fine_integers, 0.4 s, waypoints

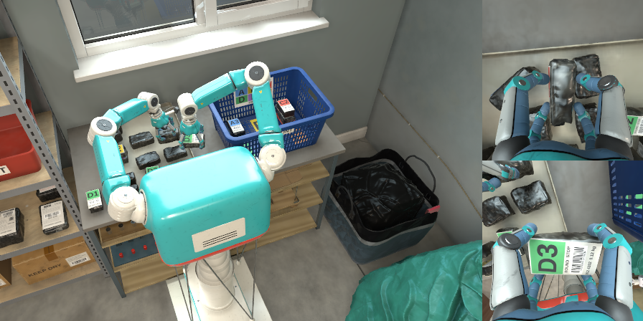R 377 -54 195, 9 -1 -100, -89 -45 -7, 96, tips 0 -57 124, 55 0 124, 0 53 124, -52 0 123. L 554 17 107, -2 -26 -96, -77 -61 18, 58, tips 0 36 123, 35 0 123, 0 -35 123, -35 0 123. Base. Camera -848 212 1447, 62 -25 -75, -37 -93 0
37724,-5362,19454,-26469,16248,-1278,9609,0,-5666,12402,5505,0,12360,0,5283,12353,-5231,0,12345,55364,1667,10698,26121,-12374,1447,5752,0,3590,12283,3471,0,12279,0,-3502,12275,-3540,0,12308,0,0,0

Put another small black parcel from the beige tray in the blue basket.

38491,-13399,27373,-22897,21405,-1230,8149,0,-4599,12450,3305,-200,12260,200,3282,12253,-3431,-200,12245,48304,1728,15007,19922,-18291,3181,4266,0,2305,11933,1520,0,11603,0,-1510,11648,-1438,0,11676,-1,2,0
